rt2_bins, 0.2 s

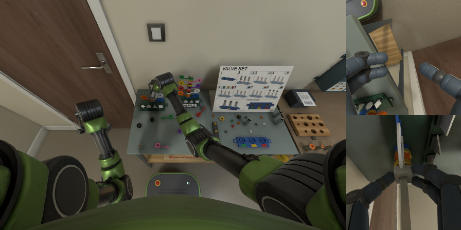R 647 138 862, -1 43 -90, -100 -3 0, 23, tips 0 -21 145, 12 20 146, -12 19 147. L 390 378 909, 0 0 -100, 42 91 0, 43, tips 0 31 129, 12 -29 130, -12 -29 131. Base. Head 0 60. Camera 99 2 1551, 50 0 -87, 0 -100 0

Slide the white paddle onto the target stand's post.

0 128 125 134 128 128 128 200 128 126 128 128 130 128 128 131 128 143 99 121 128 128 107 168 128 128 128 128 128 128 128 128 128 128 128 128 128 128
